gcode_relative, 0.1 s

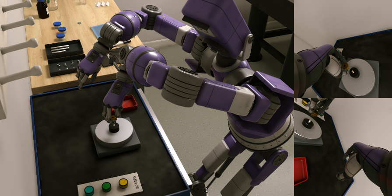R 550 -244 127, 28 -18 -94, 75 65 10, 35, tips 15 12 124, 15 81 125, 6 44 74, -10 40 66. L 495 -19 121, 1 2 -100, -75 -67 -2, 17, tips 16 -30 124, 25 -65 126, 6 -60 124, -10 -43 56. Base. Camera 665 862 888, -25 -75 -61, -95 32 -1

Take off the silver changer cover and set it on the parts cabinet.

T1 G91 G1 X-3.3 Y10.9 Z-0.7 A0.0 B0.0 C1.5 S34.8
T2 G91 G1 X-0.1 Y13.3 Z0.5 A1.1 B-0.4 C-5.1 S1.8
